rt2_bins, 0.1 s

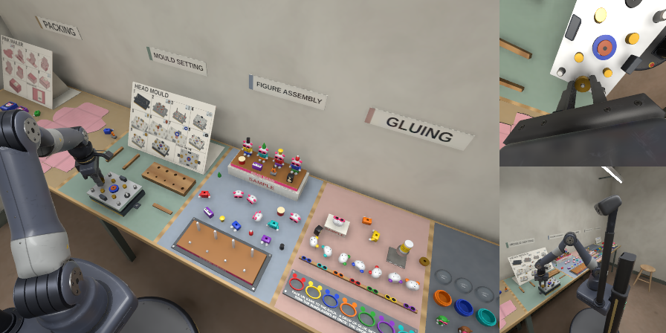R 436 312 872, 0 0 -100, -73 -69 0, 28. Base. Camera 48 -525 1736, 61 29 -74, 43 -90 0

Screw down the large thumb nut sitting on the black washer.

0 128 128 128 128 128 86 255 128 128 128
